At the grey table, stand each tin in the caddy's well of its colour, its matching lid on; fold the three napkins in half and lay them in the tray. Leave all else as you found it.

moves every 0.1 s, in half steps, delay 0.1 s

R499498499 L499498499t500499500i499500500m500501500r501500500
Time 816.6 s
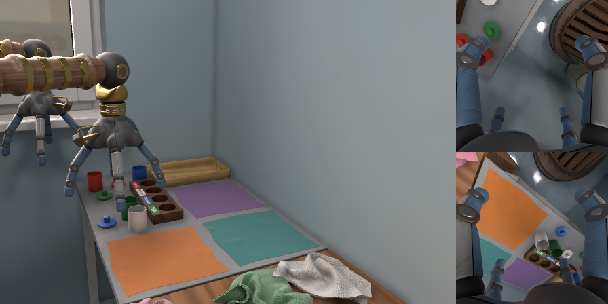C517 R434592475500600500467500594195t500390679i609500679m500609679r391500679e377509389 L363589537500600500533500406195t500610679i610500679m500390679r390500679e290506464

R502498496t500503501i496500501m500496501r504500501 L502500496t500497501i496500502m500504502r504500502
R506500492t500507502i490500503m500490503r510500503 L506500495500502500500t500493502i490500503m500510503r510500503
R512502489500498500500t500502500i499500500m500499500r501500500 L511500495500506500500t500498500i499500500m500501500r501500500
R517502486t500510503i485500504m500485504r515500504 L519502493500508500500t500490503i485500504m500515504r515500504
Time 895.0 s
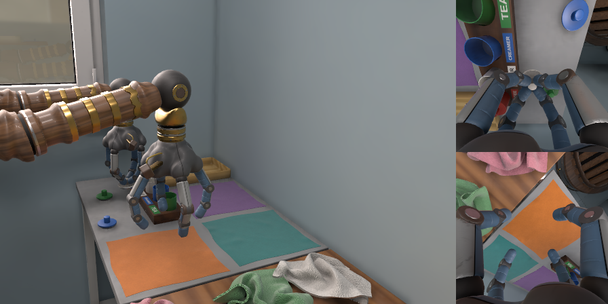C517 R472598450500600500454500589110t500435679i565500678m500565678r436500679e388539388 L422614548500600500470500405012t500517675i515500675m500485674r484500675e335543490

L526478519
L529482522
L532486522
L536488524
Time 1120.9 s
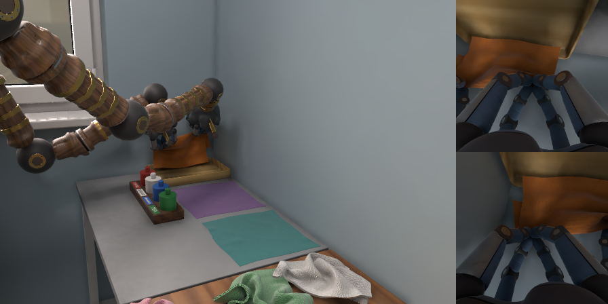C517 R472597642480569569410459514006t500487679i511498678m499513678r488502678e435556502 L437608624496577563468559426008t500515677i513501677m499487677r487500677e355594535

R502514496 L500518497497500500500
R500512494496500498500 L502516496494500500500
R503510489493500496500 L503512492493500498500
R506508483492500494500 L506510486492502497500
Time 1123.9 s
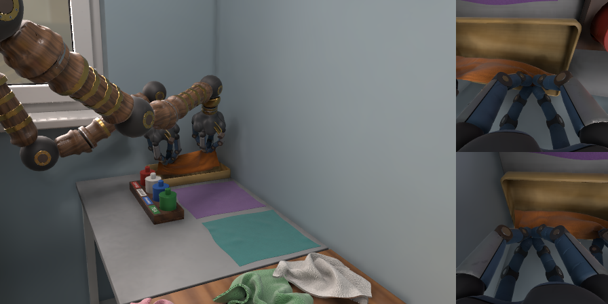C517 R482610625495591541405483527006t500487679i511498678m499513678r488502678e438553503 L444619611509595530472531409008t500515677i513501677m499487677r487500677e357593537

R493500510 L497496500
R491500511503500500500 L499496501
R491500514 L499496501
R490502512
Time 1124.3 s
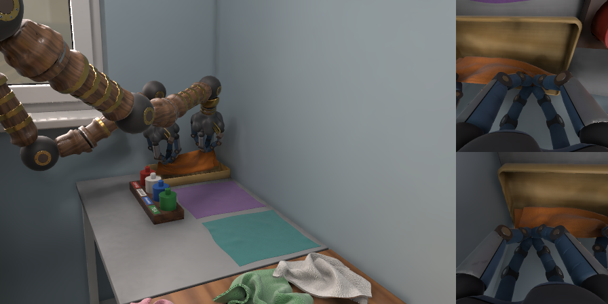C517 R480611628494591542405482526006t500487679i511498678m499513678r488502678e438551505 L443618612509595530472531409008t500515677i513501677m499487677r487500677e357593537

R493500513503500500500 L497498500
R491502511504500502500
R490500512 L499498499
R491500514504500502500 L500498500
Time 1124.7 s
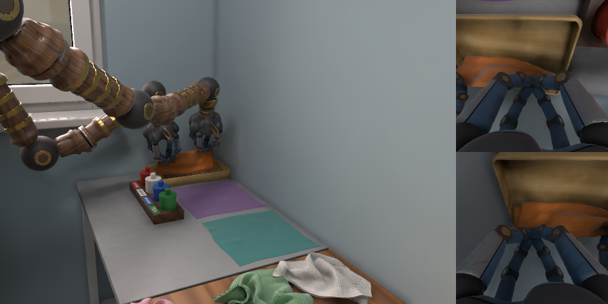C517 R478612632494590543405481526006t500487679i511498678m499513678r488502678e437548507 L443618612509595530472531409008t500515677i513501677m499487677r487500677e357593537

R493500513 L499498501
R491502511504500502500
R490500510504500502500 L499498499
R493498507504500502500 L499498499
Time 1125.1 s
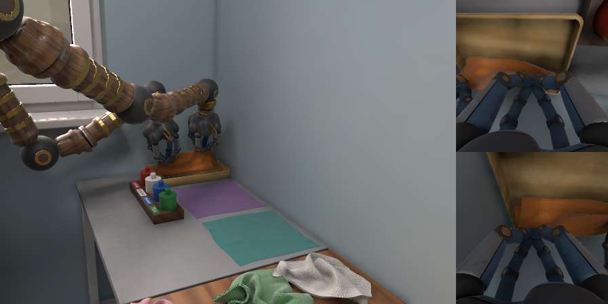C517 R476613636493589546406479525006t500487679i511498678m499513678r488502678e437546508 L443619612509595530472531409008t500515677i513501677m499487677r487500677e357593537

R496498504
hold
hold
hold
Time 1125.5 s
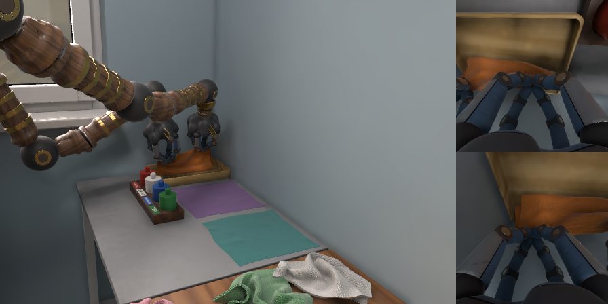C517 R476613637492588546406478525006t500487679i511498678m499513678r488502678e437545509 L443619613509595530472531409008t500515677i513501677m499487677r487500677e357593537

hold
hold
R499500496
R497504497
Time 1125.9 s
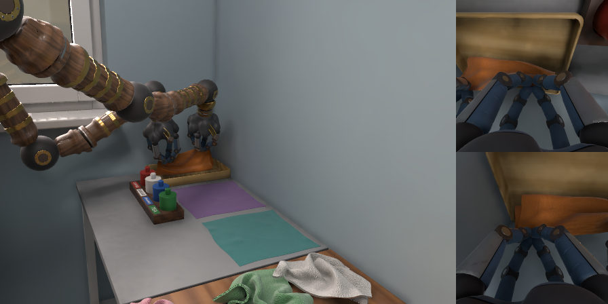C517 R476613637492588546406478525006t500487679i511498678m499513678r488502678e437545509 L443619613509595530472531409008t500515677i513501677m499487677r487500677e357593537

R496508496 L499500499
R499510493 L500502497
R502508487497500500500 L500504494497500500500
R506502483496500498500 L502504493
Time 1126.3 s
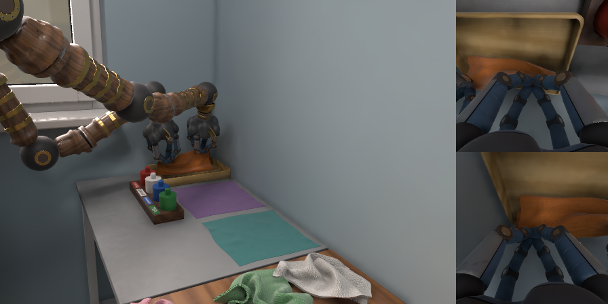C517 R476616636492589545406479525006t500487679i511498678m499513678r488502678e437545509 L443619612509595529472531409008t500515677i513501677m499487677r487500677e357593537

R508500479494500497500 L502502493496502498500
R508502476493500496500 L502504490493502498500
R508502479494500497500 L502504490
R506504480494500497500 L503504492496500498500
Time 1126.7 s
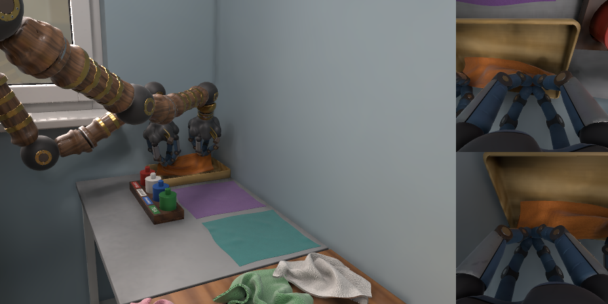C517 R478617632494591541405482526006t500487679i511498678m499513678r488502678e438547508 L443621611510596526471527408008t500515677i513501677m499487677r487500677e357593537

R506506480494500497500 L505504490494500500500
R505506482494502497500 L502504490494500500500
R506508483494502497500 L502506490496500498500
R506508483494500497500 L502508490496500498500
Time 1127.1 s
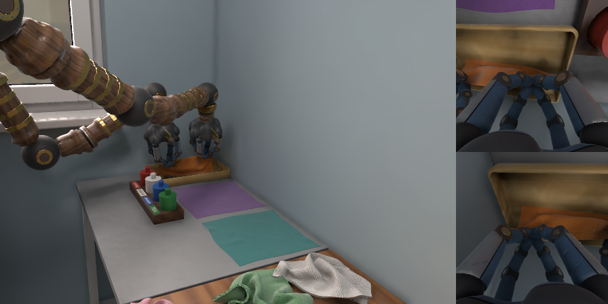C517 R479618629497592538405485528006t500487679i511498678m499513678r488502678e438548507 L444622609511597522471524407008t500515677i513501677m499487677r487500677e357592538

R506508483494500497500 L502506490496500498500
R506510483496500496500 L503506492496502498500
R505510482497500497500 L503506492496502498500
R505510482496500498500 L503506492494500500500
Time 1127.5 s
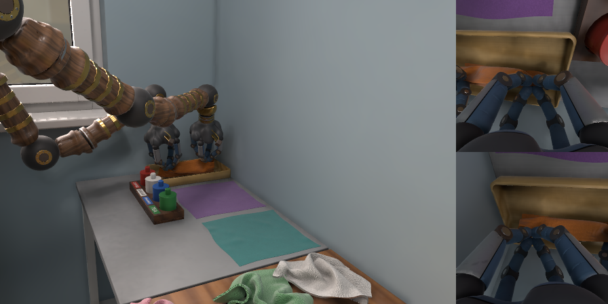C517 R481622626499594534405489528006t500487679i511498678m499513678r488502678e438549506 L445624608512598518471521407008t500515677i513501677m499487677r487500677e357593537

R506510483496500498500 L503508492
R506508486497500497500 L503508492497500500500
R505512485496502498500 L503510492494500500500
R503510486494502497500 L503510492494500500500
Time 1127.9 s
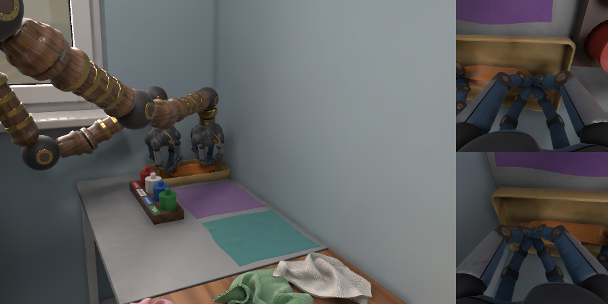C517 R483625623501595531405491529006t500487679i511498678m499513678r488502678e438549506 L446627606512598515471517406008t500515677i513501677m499487677r487500677e358592538

R503510489494500497500 L503510492496500498500
R502510490494500497500 L503510492496500498500
R502508490 L502508493
R500504492497500497500 L502506493497502500500
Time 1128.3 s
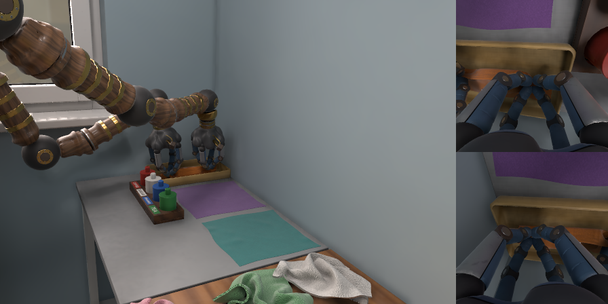C517 R484627621503596528405494530006t500487679i511498678m499513678r488502678e439547507 L446629605512599512471515405008t500515677i513501677m499487677r487500677e358592538

hold
R499498496 L500498497500500500500
hold
hold
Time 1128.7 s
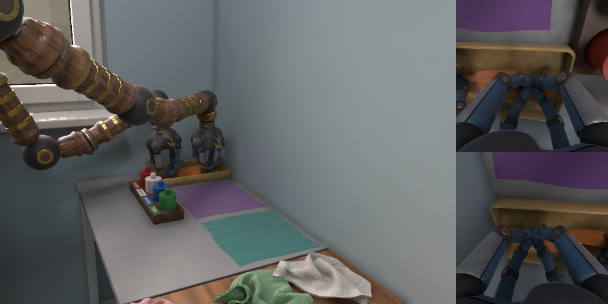C517 R484628621503596527405495530006t500487679i511498678m499513678r488502678e439547507 L446630604512599511471514405008t500515677i513501677m499487677r487500677e358592538

R499492496 L499496499
R497488497501500501500 L499492499
R496484498504500502500 L499486501503500500500
R496480498504500502500 L497484503504500502500
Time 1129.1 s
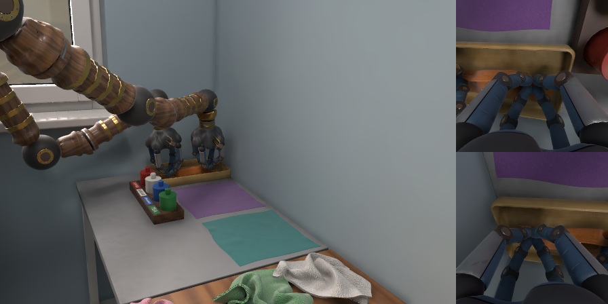C517 R484626621503596527405494530006t500487679i511498678m499513678r488502678e439547507 L446629605512599511471514405008t500515677i513501677m499487677r487500677e358592538

R497478500504500502500 L496484501504500502500
R497476503506500503500 L497482503504498502500
R496476501506498503500 L496482504506498500500
R497476503506498503500 L496482504506500500500
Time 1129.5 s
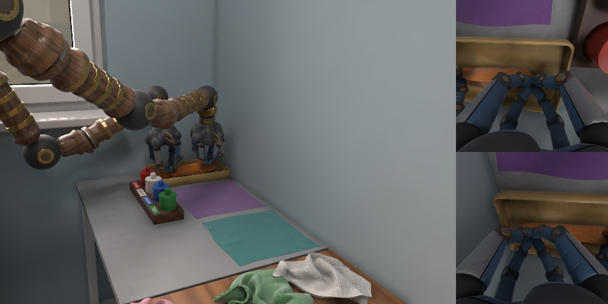C517 R483621623501595531405492529006t500487679i511498678m499513678r488502678e438550505 L446625606512598515471518406008t500515677i513501677m499487677r487500677e358592538

R496478504504500504500 L496484504504500502500
R496476504506500503500 L497484506506500500500
R494476505506500503500 L496484507506500500500
R493478504506500503500 L494484505507500502500
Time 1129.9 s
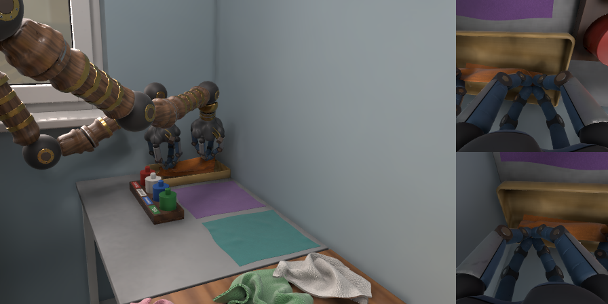C517 R482617624499594535405488528006t500487679i511498678m499513678r488502678e438551505 L445622608511598518471521407008t500515677i513501677m499487677r487500677e358592538

R494476505506500503500e497490508 L496484507507500502500
R494478505506498503500 L496486507507498502500
R494478508506498503500 L496484507507498502500
R496484507506500503500 L494484508507500502500
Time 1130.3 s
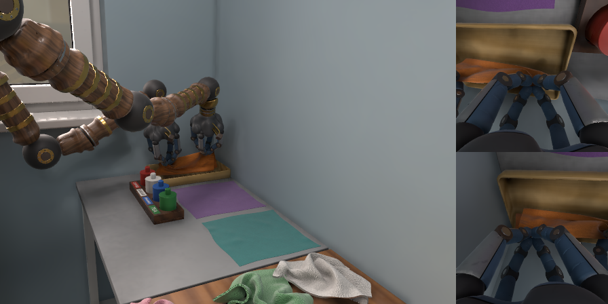C517 R481612627496592539405485527006t500487679i511498678m499513678r488502678e437551505 L444619610510597524472525408008t500515677i513501677m499487677r487500677e358592538

R493486507507500504500 L494486508508500503500
R490486510508500503500 L494486508510500502500
R490486512508500503500 L493484510511498503500
R491488514508500503500 L491484511513498505500
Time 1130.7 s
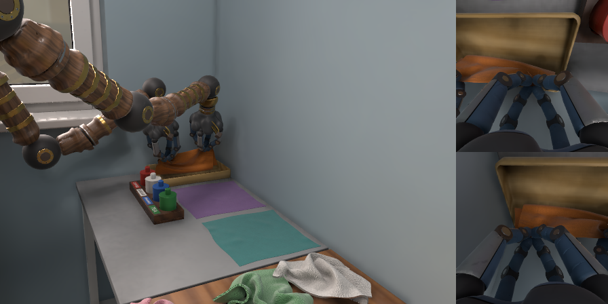C517 R479609630494590544405481526006t500487679i511498678m499513678r488502678e437551505 L442616613508595530471531409008t500515677i513501677m499487677r487500677e358592538

R490490515510500502500 L493486513513500505500
R490494515511498503500 L494488511511500506500
R490496515510498505500 L493490510511498506500
R491498514508500506500 L493494510511498503500
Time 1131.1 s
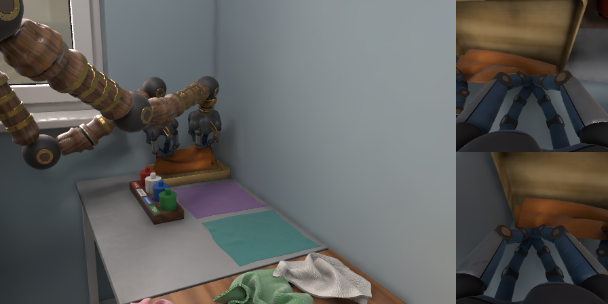C517 R477608635491586550406477524006t500487679i511498678m499513678r488502678e436551505 L440613617504592539471538412008t500515677i513501677m499487677r487500677e358592538

R490502512507500504500 L494496508511498503500
R488504511508500503500 L494496505510500505500
R493502507 L496498504507500502500
R497504503504500502500 L497498503506500500500
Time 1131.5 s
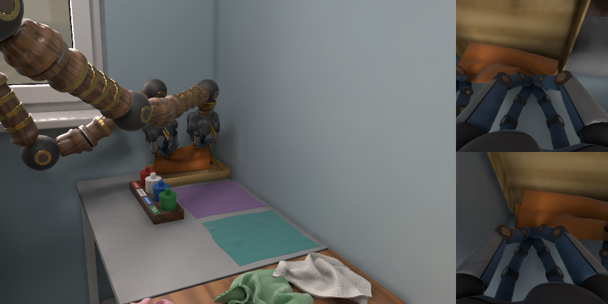C517 R475609638489584554406473523006t500487679i511498678m499513678r488502678e436551506 L439613619502589545470543415008t500515677i513501677m499487677r487500677e357593537

R499500501
hold
hold
hold
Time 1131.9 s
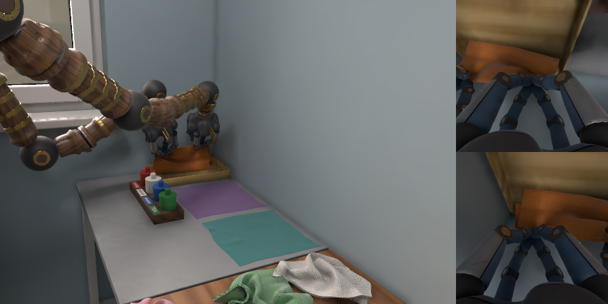C517 R474610639488583555407472522006t500487679i511498678m499513678r488502678e436551506 L439613619502589546470544415008t500515677i513501677m499487677r487500677e356593537

L499498499
hold
hold
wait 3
R499502496 L500500497
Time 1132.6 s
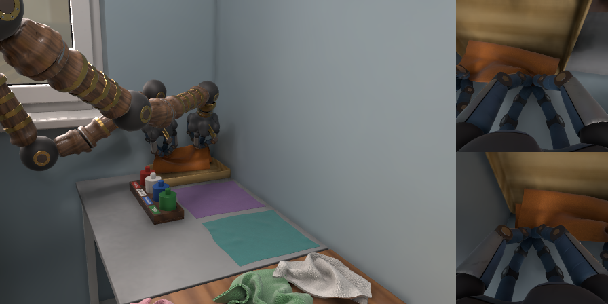C517 R474610639488583555407472522006t500487679i511498678m499513678r488502678e436551506 L439613620502589546470544415008t500515677i513501677m499487677r487500677e356593537

R499506496 L500502497
R500508494499500499500 L502506496499500499500
R502510490496500498500 L502506493496500498500
R503508486494500497500 L503504489494500497500
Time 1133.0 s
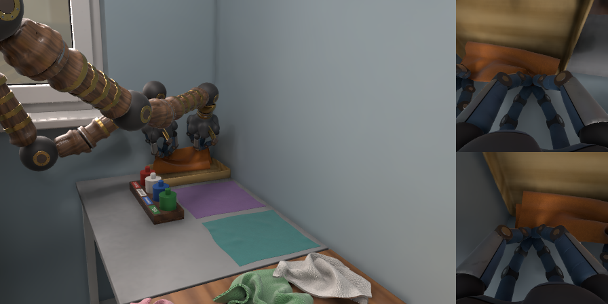C517 R475612638489584554406473522006t500487679i511498678m499513678r488502678e436551506 L439614619502589545470543415008t500515677i513501677m499487677r487500677e356593537

R506504483493500496500 L505502487492502497500
R509502480492502494500 L506502483487502495500
R509502478489502494500 L508502482487500495500
R508504479490500495500 L509502483487500495500
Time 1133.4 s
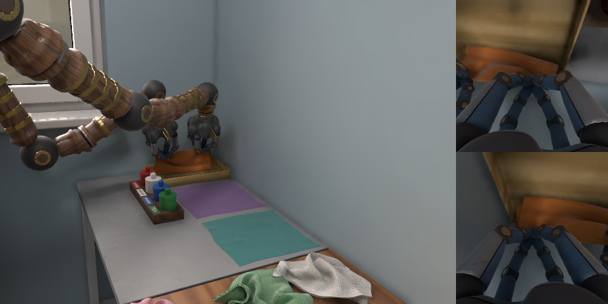C517 R476614635492587549406478525006t500487679i511498678m499513678r488502678e436551506 L440616616505592538471538412008t500515677i513501677m499487677r487500677e357593537

R506504480490500495500 L508504485487502495500
R506506480492500497500 L506506483490502495500
R508504482492500497500 L506508483492502497500
R506506480492500497500 L505508485490500498500
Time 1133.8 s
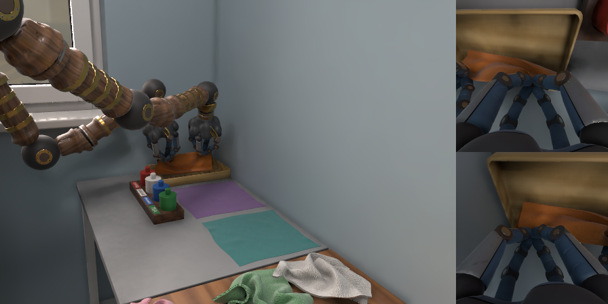C517 R479616630495591542405483526006t500487679i511498678m499513678r488502678e437549506 L443618612509595529471530409008t500515677i513501677m499487677r487500677e357592538

R506506483492502497500 L506508486490500495500
R506508483494502497500 L506508486490502495500
R506508483494500497500 L505508487492502497500
R506510480494500497500 L505508487493500498500
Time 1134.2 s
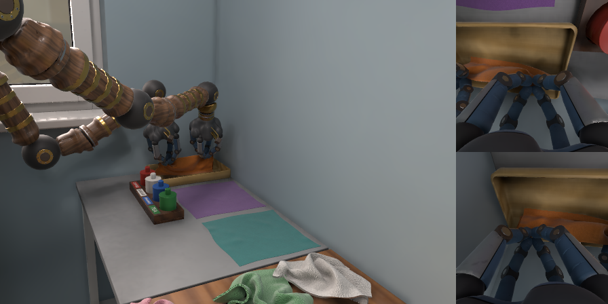C517 R480618627497593537405486528006t500487679i511498678m499513678r488502678e437549506 L444620610511597522471524407008t500515677i513501677m499487677r487500677e358592538

R506508483494500497500 L503510486493500498500
R506512483494500497500 L505510487493500498500
R506510486494500497500 L503512489493500498500
R505514485494500497500 L505512487
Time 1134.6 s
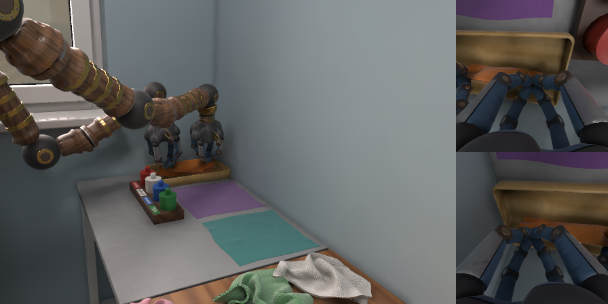C517 R482621624500595532405490528006t500487679i511498678m499513678r488502678e438549506 L445623607512598517471519406008t500515677i513501677m499487677r487500677e358592538

R505512485497502497500 L505514487496502498500
R505512485497502497500 L506514489493502498500
R503512486494500497500 L505514490493500498500
R503512489493500496500 L503514492494500500500
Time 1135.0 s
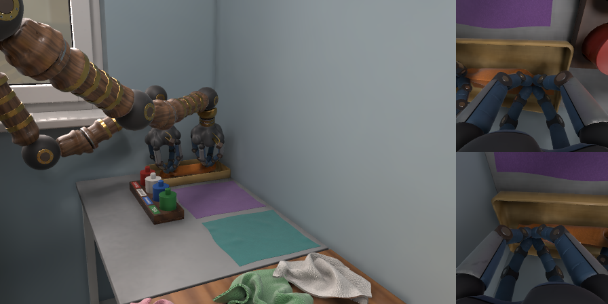C517 R483625622502596529405493529006t500487679i511498678m499513678r488502678e438549506 L446626605513598512471516406008t500515677i513501677m499487677r487500677e358592538

R502512490493500496500 L502514490
R500508492 L503508492497500500500
R500504492496500498500 L502506493497500500500
hold
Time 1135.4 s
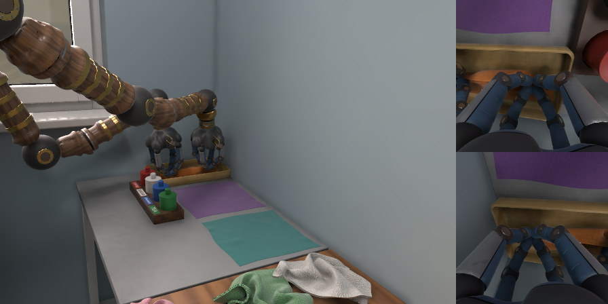C517 R484628620504597525405496530006t500487679i511498678m499513678r488502678e438547507 L447629604513599509471513405008t500515677i513501677m499487677r487500677e358592538

hold
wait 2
Rt500504498i496502498m501495497r505498497 Li497499499m501503499r502500499
Rt500501499i500502500m501499499r501498499 L501498499499500501500r501500499
R499496496501500501500t500494500i508502501m501506500r493498500 Lt500501500i500499500m501500500r499500500
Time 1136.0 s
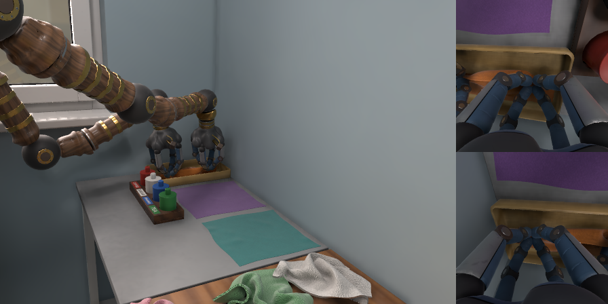C517 R484627620504597525405497530007t500487679i511499678m499513678r488502678e438546508 L447629604513599509471512405008t500515677i513501677m499487677r487500677e358592538

Rt500497500i505501501m501503500r496498501 L501496499500500503500t500503501i504499501m501496501r496500501
R499496496t500492500i510501501m500508501r491499501 L501496499500500503500t500508502i510499502m501490502r490500503
R499496496499500501500t500493500i508500501m500507501r493500501 L501496499499500501500r491500502
Rt500495500i506500500 L501496499499500501500m500493501
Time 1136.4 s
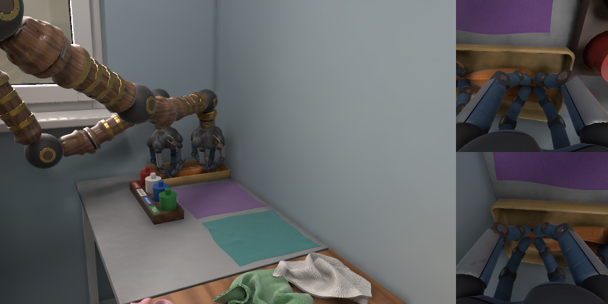C517 R484627621503597525405495530022t500479679i521500679m500520679r480500679e439545508 L447629604511599508470511405023t500522679i520500679m500480679r479500679e359591539

R497494497 L501496499
R497492494 L501492499
R500484494501500501500 L500486497
R500478494 L502480496503500500500
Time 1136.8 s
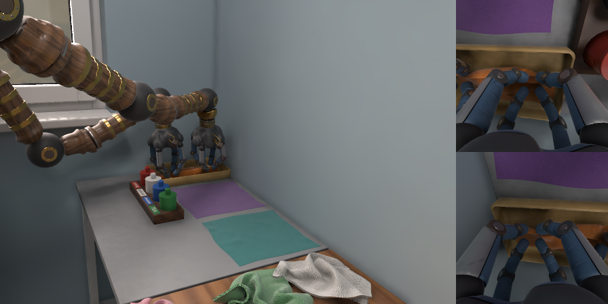C517 R484626621502597525405495530026t500477679i523500679m500523679r477500679e439545508 L448628604511599508470510405027t500523679i523500679m500477679r477500679e360591539

R500474494 L502476496504500499500
R499470493503500500500 L500472494503500497500
R500468492 L500470494503500497500
R503468492503500503500 L502468493506500497500
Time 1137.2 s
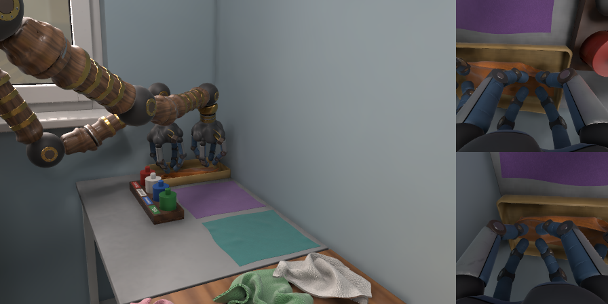C517 R484620620502597526405494530026t500477679i523500679m500523679r477500679e439548506 L448622604512599510471513405027t500523679i523500679m500477679r477500679e360591539

R504468493504500502500t500499500i501500500m500501500r498500500 L502468490506500497500t500501500i501500500m500499500r499500500
R505470490504500502500 L500470489506502497500
R506470489504502502500t500498500i502500500m500502500r498500500 L500468489506502497500t500502500i502500500m500498500r498500500
R507468487504502502500 L500468489506502497500r498500500
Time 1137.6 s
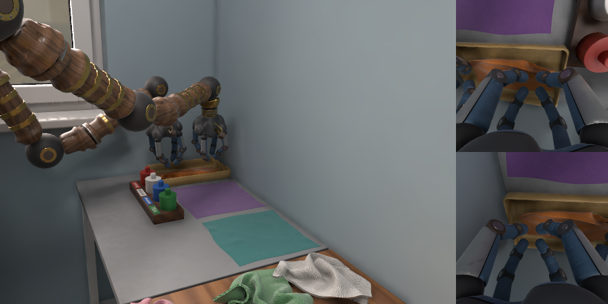C517 R485613619501596529405492530028t500476679i524500679m500524679r475500679e439551504 L448615602515598515470518406029t500524679i524500679m500476679r476500679e360591538

R509470486504502502500t500498500i502500500m500503500r498500500 L502470487506502497500t500502500i502500500m500498500r498500500
R510472485507502502500 L503472486506502497500i502500500r498500500
R509474483507502502500t500498500i502500500m500503500r497500500 L503472486506502497500t500502500i503500500m500498500r498500500
R509478483506502503500t500498500i502500500r498500500 L503474486507502499500m500498500r498500500
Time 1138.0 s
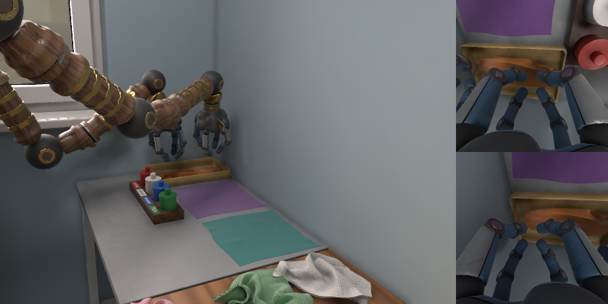C517 R487607616501594533406490531033t500474679i526500679m500527679r474500679e440556500 L449609600517597519469523408033t500527679i526500679m500474679r474500679e360592537

R509478483506504503500t500498500i503500500m500502500r498500500 L503478483507504499500t500502500i502500500m500498500r498500500
R511482479504504502500t500498500e497512491 L505480482507504499500i502500500m500498500r498500500
R511484476506504500500t500498500i503500500m500502500r498500500e496514490 L506480480507504499500t500502500i502500500m500498500r498500500
R511482476507506502500r498500500 L508480479506506500500i502500500m500498500r498500500
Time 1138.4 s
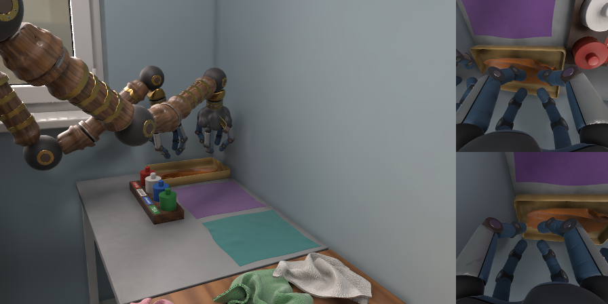C517 R490603612501593537407487534038t500471679i529500678m500529679r472500679e439560497 L450604596519595523467529410037t500529679i529500679m500472679r472500679e360592536

R512484475507508502500t500498500i502500500m500502500r497500500 L508482479507506502500t500502500i502500500m500498500r498500500
R514486474507508502500m500502500 L509484478508506500500t500502500i502500500m500498500r498500500
R514490474506506503500t500498500i502500500m500503500r498500500 L508486479507506499500t500502500i502500500m500498500r498500500
R511492479504506502500t500498500m500502500 L506490483506506500500t500502500i502500500m500498500r498500500
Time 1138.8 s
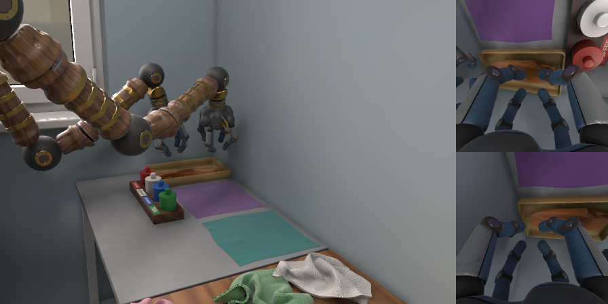C517 R493600607501591542409484538042t500469679i531500678m500531679r469500679e438565492 L452601592520594528462533414042t500531679i531500679m500469679r469500679e360592534

R506494486503504500500r499500500 L505492487
R502496493 L502496493501502499500
hold
hold
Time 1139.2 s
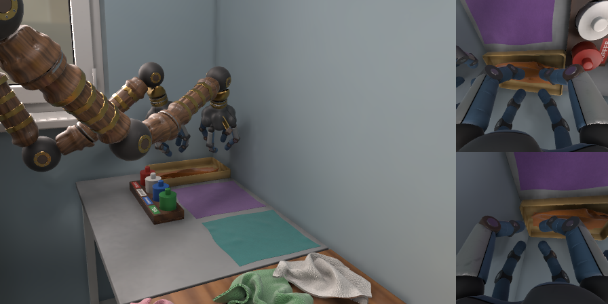C517 R494600606502590543410483539045t500468679i532500679m500532679r468500679e438566491 L453600591521594529461535415045t500532679i532500679m500468679r468500679e360592534

hold
hold
hold
R499500499
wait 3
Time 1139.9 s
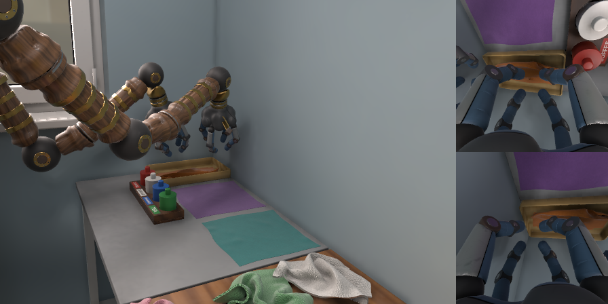C517 R494600606502590543410483539045t500468679i532500679m500532679r468500679e438566491 L453600591521594529461535415045t500532679i532500679m500468679r468500679e360592534

R503496489501502501500 L502498496501502501500
R506496478501506501500 L503498492501504501500
R509498469500508500500 L506498486501508501500
R512500464499510501500 L506498480503510500500
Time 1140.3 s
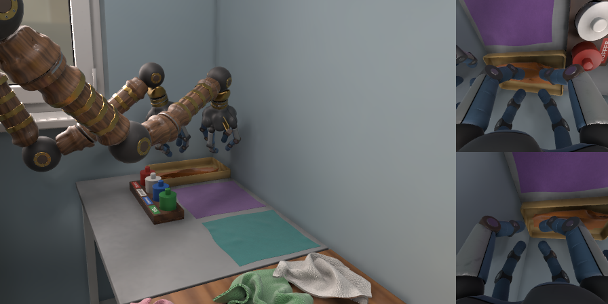C517 R495600603503590543411483542045t500468679i532500679m500532679r468500679e438567490 L454600590521594529458535416045t500532679i532500679m500468679r468500679e360592534

R517500457500512503500 L509498475504512502500
R518500450500514503500 L514500471504514502500
R521500444497516503500 L517500468504516502500
R523498443497518503500 L517498468504518502500
